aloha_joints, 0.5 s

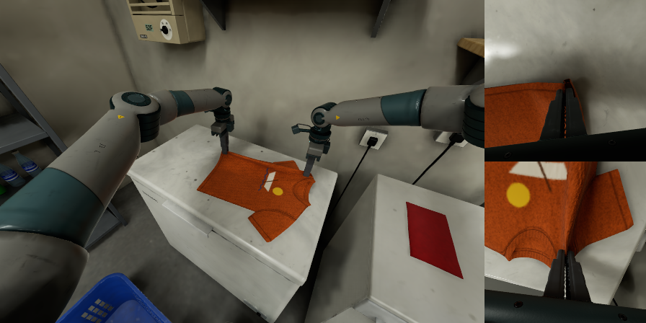R joints 107 23 -126 79 -68 65 -28, 705 -176 57, 0 0 -100, 97 -26 0, 4. L joints 95 16 -112 47 108 -78 -76, 802 196 57, 0 0 -100, 97 -25 0, 3. Torso joints 684. Base. Head 9 40. Camera 141 13 568, 75 11 -65, 15 -99 0
[1.664, 0.278, -1.956, 0.823, 1.889, -1.368, -1.330, 0.03, 1.864, 0.399, -2.200, 1.387, -1.182, 1.137, -0.492, 0.03, 0.684, 0.000, 0.000, 0.000, 0.150, 0.699]

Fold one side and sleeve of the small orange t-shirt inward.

[1.654, 0.276, -1.947, 0.817, 1.878, -1.370, -1.331, 0.02, 1.857, 0.399, -2.202, 1.386, -1.186, 1.132, -0.491, 0.02, 0.740, 0.000, 0.000, 0.000, 0.152, 0.698]
